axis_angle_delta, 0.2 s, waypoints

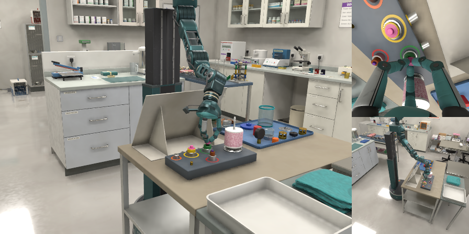R 582 -294 93, 0 0 -100, -40 92 0, 7, tips 0 -11 152, 11 6 152, -10 6 152. Base. Camera 1429 -1157 508, -75 61 -26, 63 78 1

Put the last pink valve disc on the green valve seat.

position: 0.0 0.0 -0.5; gripper: 0.0; thumb: 0.0 0.5 -0.3; index: -0.7 -0.4 -0.4; middle: 0.7 -0.4 -0.4
